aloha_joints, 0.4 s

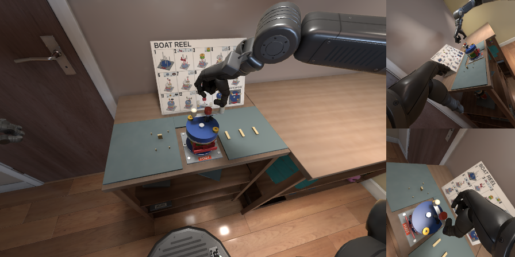R joints 140 53 -114 116 98 -56 30, 476 -153 195, 0 0 -100, 83 56 0, 17, tips 17 23 106, 17 68 107, 6 43 73, -10 40 66, -21 39 59. L joints 89 100 -72 108 154 -62 -68, 388 345 186, 21 -45 -87, -37 78 -50, 96, tips 15 12 123, 21 -106 124, 4 -106 125, -13 -107 122, -28 -104 102. Torso joints 182. Base. Head -13 40. Camera 156 -19 461, 63 -17 -76, -22 -97 4
[1.549, 1.740, -1.253, 1.892, 2.682, -1.081, -1.193, 1.00, 0.015, 0.012, 0.123, 0.021, -0.106, 0.124, 0.004, -0.106, 0.125, -0.013, -0.107, 0.122, -0.028, -0.104, 0.102, 2.450, 0.921, -1.981, 2.032, 1.716, -0.973, 0.522, 0.18, 0.017, 0.023, 0.106, 0.017, 0.068, 0.107, 0.006, 0.043, 0.073, -0.010, 0.040, 0.066, -0.021, 0.039, 0.059, 0.182, 0.000, 0.000, 0.000, -0.227, 0.697]

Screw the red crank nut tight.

[1.550, 1.740, -1.252, 1.892, 2.681, -1.081, -1.192, 1.00, 0.015, 0.012, 0.123, 0.021, -0.106, 0.124, 0.004, -0.106, 0.125, -0.013, -0.107, 0.122, -0.028, -0.104, 0.102, 2.360, 0.952, -1.975, 2.028, 1.739, -0.907, 0.334, 0.20, 0.017, 0.023, 0.106, 0.017, 0.071, 0.107, 0.007, 0.043, 0.074, -0.010, 0.040, 0.066, -0.021, 0.039, 0.059, 0.182, 0.000, 0.000, 0.000, -0.230, 0.697]
